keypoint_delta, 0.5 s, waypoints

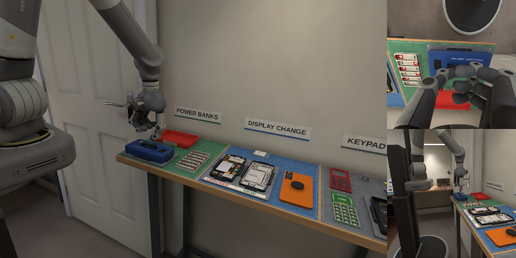R -146 316 770, 1 100 0, -87 1 49, 0, tips 0 0 176, 30 14 132, 0 14 132, -30 14 132. Base. Camera 406, 1 35 94, 100 -2 0

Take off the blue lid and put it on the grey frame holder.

R482504513497500499497500500t500499500i500500500m500501500r500500500 B500500500
